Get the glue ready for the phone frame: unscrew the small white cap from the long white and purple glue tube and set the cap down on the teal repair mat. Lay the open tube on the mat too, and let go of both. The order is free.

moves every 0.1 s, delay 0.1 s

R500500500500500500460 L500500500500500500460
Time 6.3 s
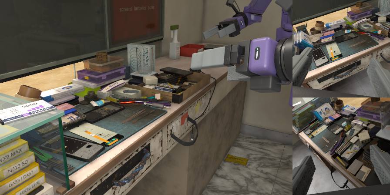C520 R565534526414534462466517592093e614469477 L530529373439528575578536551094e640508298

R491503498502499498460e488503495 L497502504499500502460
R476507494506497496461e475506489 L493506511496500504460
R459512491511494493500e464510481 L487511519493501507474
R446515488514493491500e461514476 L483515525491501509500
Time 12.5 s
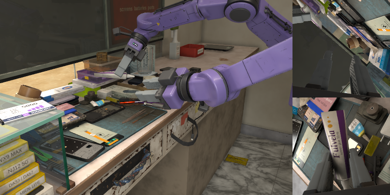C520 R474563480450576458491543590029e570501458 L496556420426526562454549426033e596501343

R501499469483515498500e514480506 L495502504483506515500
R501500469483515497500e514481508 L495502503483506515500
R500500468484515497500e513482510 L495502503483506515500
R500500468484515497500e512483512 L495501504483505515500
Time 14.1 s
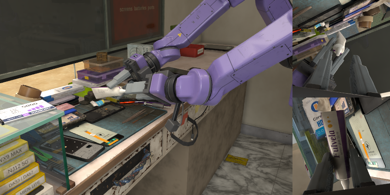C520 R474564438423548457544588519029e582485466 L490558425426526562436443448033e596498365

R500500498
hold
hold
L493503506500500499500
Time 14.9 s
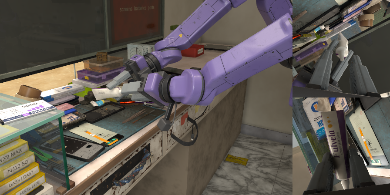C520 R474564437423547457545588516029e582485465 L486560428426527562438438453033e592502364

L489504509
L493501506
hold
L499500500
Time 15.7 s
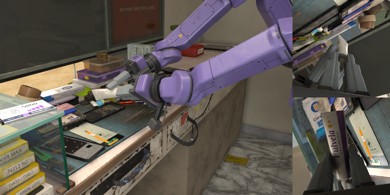C520 R474564437423547457544588516029e582485465 L481562432426527562438438452013e589508365

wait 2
L501500500510496491500
L501500500522492482500
L501501501535487470500
L501501501543485464500
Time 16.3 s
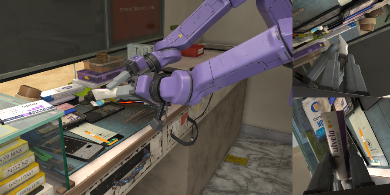C520 R474564437423547457545588516029e582485465 L481562432426527561435449444013e589509363

L502500501548483460500
L502500501550482459500
L502499501550482459500
L502499502550482459500
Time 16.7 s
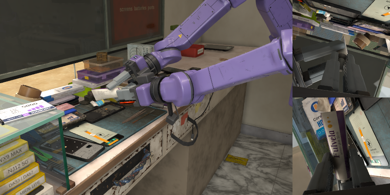C520 R474564437423547457545588516029e582485465 L482562432426527561441518421013e586514355

L501499501549482459500
L501499501549482458500
L501498501549482459500
L500498501550482459500
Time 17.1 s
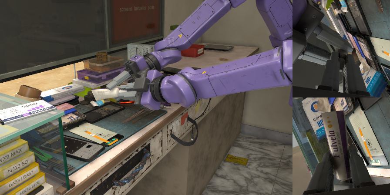C520 R474564437423547457545588516029e582485465 L482561433426527561485582445013e585519350

L500498500550482459500
L500498500550483459500
L500498499549483459500
L499498499549482459500
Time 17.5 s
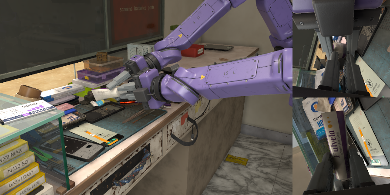C520 R474564437423547457545588516029e582485465 L482561433426527562538593505013e585522347

L499499499549482458500
L499499499549482458500
L499499499549482459500
L499499498549482459500
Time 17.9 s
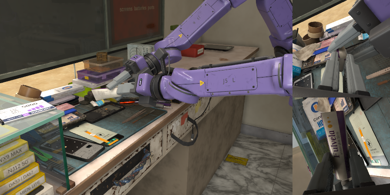C520 R474564437423547458545588516029e582485465 L482560433426527562567543561013e585525346

L499500498550482459500
L499500498550482459500
L499501498550482459500
L500501498549482459500e499513495
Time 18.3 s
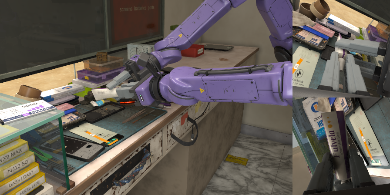C520 R474564437423547458545588516029e582485465 L481560432426526562553465578013e584529344

L500501499549482459500
L500501499549482458500
L500502499549482458500
L501502499549482459500
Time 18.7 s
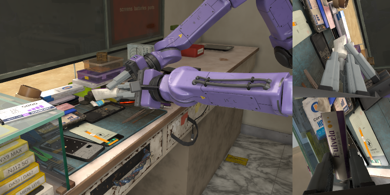C520 R474564437423547457545588516029e582485465 L481561432426527561504410544013e584535342

L501502499549482459500
L501502500550482459500
L501501501550482459500
L502501501548483460500e504538508
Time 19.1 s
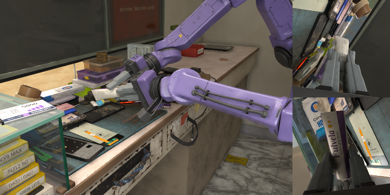C520 R474564437423547457545588516029e582485465 L481561431426527561454413482013e584548341

L503501500538487468500e506537509
L503500499526491478500e507534510
L502500499514495489500
hold
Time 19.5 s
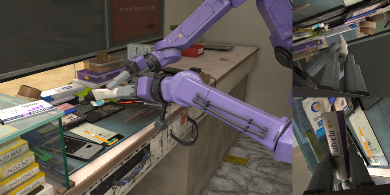C520 R474564437423547457545588516029e582485465 L482562431426527562433458439013e586561344

hold
hold
hold
R497501503
R493502506
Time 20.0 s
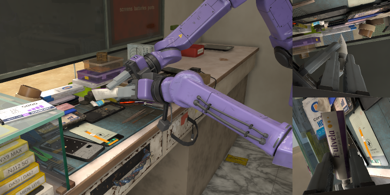C520 R474564437423547457544588516029e582485465 L482562431426527562433464435013e587564345

R488504511
R485505514 L500500500498501502500
R485507515503497501500 L500499500488504510500
R488507514507493502500 L500499500476509520500
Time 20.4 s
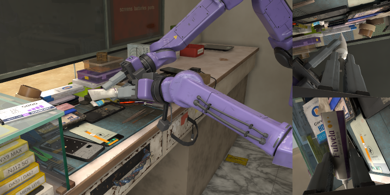C520 R470565441423547457545588516029e579487468 L482562431426527562433462436013e587564345

R494506510511488503500 L501499500467512527500
R500504507514486503500e496504503 L501500499464513530500
R504504505515484504500e498502498 L501500499464513530500
R506503503516484504500 L500500500464513530500
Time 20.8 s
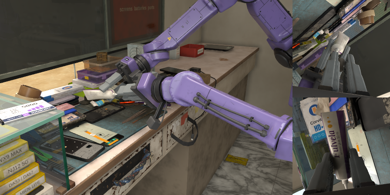C520 R468568444427551453538586534029e575490472 L482562431426527562445423467013e586558342

R506504504516483504500 L500500499464513530500
R506504503516483504500 L500501500465513529500
R505504504516483504500 L500503500469511523500
R506504503516484504500 L500506501474509516500
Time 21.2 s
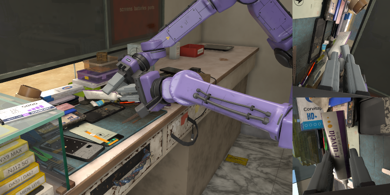C520 R470569445435557449524579557029e575490470 L482562431426527562476404513013e585549340

R506504504516484503500 L500508501478507512500
R506504505516484503500 L500510502480507510500
R505504505516483503500e499504490 L500512502481507510500
R505504505516483504500 L499514502481508509500
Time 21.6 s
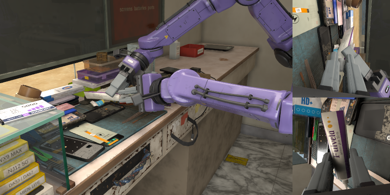C520 R472571447443564449508566575029e575491469 L482565432427532561494409540013e584542341

R505504504516483504500 L500515502480508510500
R505504504516484504500 L499515502480508510500
R505504505516484504500 L500515502480508510500
R505504506516484504500 L499515502481509509500
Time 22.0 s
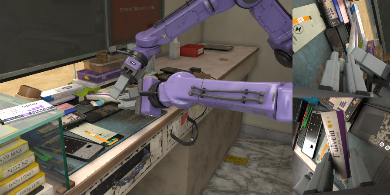C520 R473572448450572452488550586029e574492465 L482570432429538559509421561013e583537344

R506504506516483504500 L500515502481509509500
R505504506516483504500 L500515502481510509500
R505504505516483504500 L500514502481510509500
R505504505516484504500 L499512501481510509500
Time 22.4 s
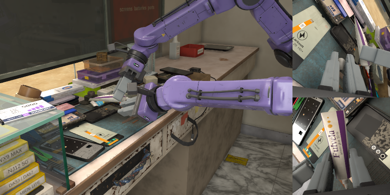C520 R475574451456578456468531589029e574493463 L482576433431543558525439575013e583535348

R505504505516484504500e501504488 L500512501481511509500
R505503506516484503500e502504487 L500512500481511509500
R505504506516484503500e501504488 L501511500481511509500
R504503506516484504500e502503490 L500511500482511509500
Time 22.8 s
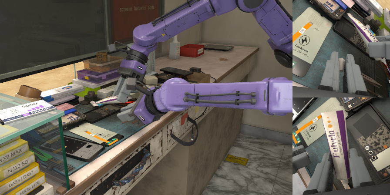C520 R477575453460584464449512585029e575494459 L481580433433549556541462583013e582536351

R505504506515484504500e502501494 L501510500482512509500
R505503506515484504500e502499498 L501510500482513509500
R504503506514485503500e502498499 L501508499482513509500
R504504505514486503500e502497500 L501508500483512508500
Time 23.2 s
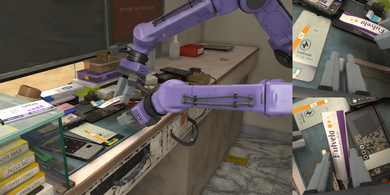C520 R479577455462588473433494574029e575495457 L482584433436554554557486581013e582537352

R503508505512488503500e500499501 L500507500488508506500
R503513504510489502500e499501500 L500507500
R502519503507492502500e496505499 L500506500
R501523502505495501500 L500505500
